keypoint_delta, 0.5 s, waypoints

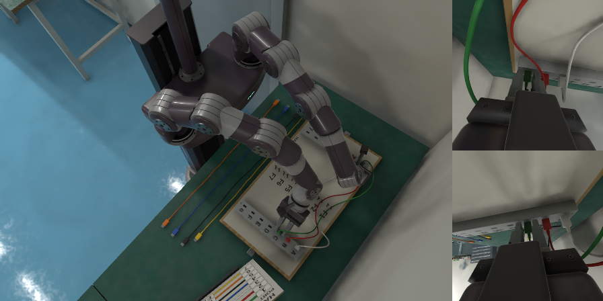R 73 1239 262, -40 79 -46, 75 -1 -66, 22. L 377 1238 487, 41 79 46, -75 1 66, 22. Base. Camera 1305, -9 90 42, 99 10 0

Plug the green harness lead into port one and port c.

R500488502508507508508507508 L498488499489507496496507490 B501500500
